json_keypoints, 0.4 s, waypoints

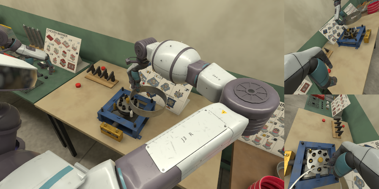R 685 -49 212, -18 -30 -94, 48 80 -35, 0, tips 21 47 153, 34 63 155, 9 66 154. L 496 438 241, 0 1 -100, -82 57 0, 20, tips 22 -30 153, 23 -87 155, 9 -54 93. Base. Camera 102 -351 768, 67 30 -68, 46 -88 6
{"right": {"points": [706.3, -13.3, 324.5, 679.8, -57.5, 215.7, 689.4, -41.4, 208.6], "thumb": [20.9, 46.9, 153.1], "index": [33.6, 63.1, 155.2], "middle": [8.7, 66.2, 153.5]}, "left": {"points": [495.9, 436.0, 360.9, 479.7, 449.0, 241.0, 513.0, 426.3, 240.8], "thumb": [21.7, -29.5, 152.9], "index": [22.5, -86.5, 154.9], "middle": [9.0, -53.9, 93.2]}, "base": [0.0, 0.0, 0.000]}

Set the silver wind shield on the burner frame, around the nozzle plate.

{"right": {"points": [702.2, 89.1, 314.5, 680.5, 41.9, 205.9, 688.2, 59.0, 198.8], "thumb": [25.5, 71.7, 143.2], "index": [30.3, 50.5, 149.5], "middle": [7.8, 57.3, 148.8]}, "left": {"points": [495.1, 436.1, 360.5, 479.2, 449.0, 240.6, 512.4, 426.3, 240.5], "thumb": [21.8, -29.3, 153.0], "index": [22.4, -86.3, 155.3], "middle": [8.9, -54.5, 92.6]}, "base": [-0.2, -0.2, 0.000]}
